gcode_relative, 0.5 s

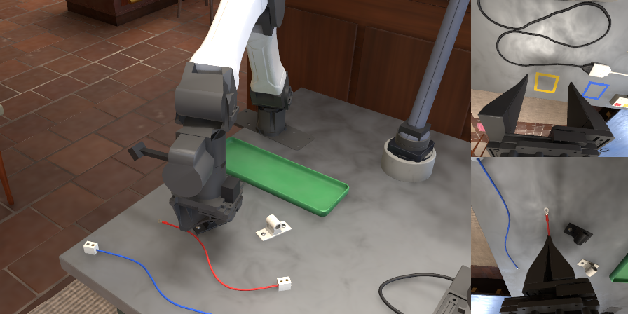R 447 -181 902, 2 0 -100, -94 -33 -2, 0. L 398 293 984, -1 1 -100, -6 100 1, 75. Camera 886 317 1495, -62 -54 -57, -66 75 0

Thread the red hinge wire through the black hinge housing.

T1 G91 G1 X-18.8 Y67.1 Z-4.5 A1.5 B0.7 C-23.3 S0.0
